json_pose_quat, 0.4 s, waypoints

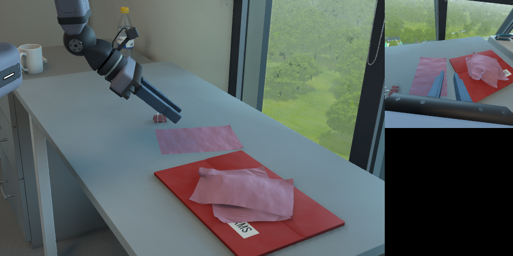R 393 373 105, 74 24 -63, 30 -95 0, 30. Camera 699 -669 556, -22 88 -41, 97 26 3
{"arm": {"position": [0.393, 0.373, 0.105], "rotation": [0.067, -0.893, -0.138, -0.422], "gripper": 0.030}}

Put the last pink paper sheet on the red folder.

{"arm": {"position": [0.332, 0.425, 0.061], "rotation": [0.093, -0.883, -0.194, -0.418]}}
